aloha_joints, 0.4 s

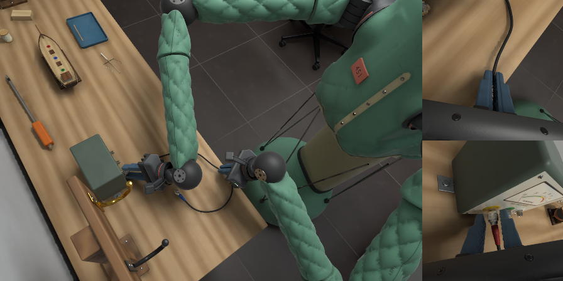R joints 83 18 -109 100 -158 98 52, 841 6 38, 79 -39 -47, 20 -56 81, 23. L joints 26 39 -46 139 -143 89 25, 545 67 38, 39 -36 -85, -68 -73 0, 4. Torso joints 621. Camera 764 326 897, -22 -39 -90, -96 26 12
[0.452, 0.675, -0.805, 2.428, -2.489, 1.554, 0.438, 0.03, 1.447, 0.317, -1.901, 1.745, -2.753, 1.716, 0.901, 0.21, 0.621]

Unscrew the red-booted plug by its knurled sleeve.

[0.452, 0.674, -0.805, 2.427, -2.489, 1.554, 0.438, 0.00, 1.351, 0.531, -1.644, 1.812, -2.445, 1.203, 1.060, 0.21, 0.622]
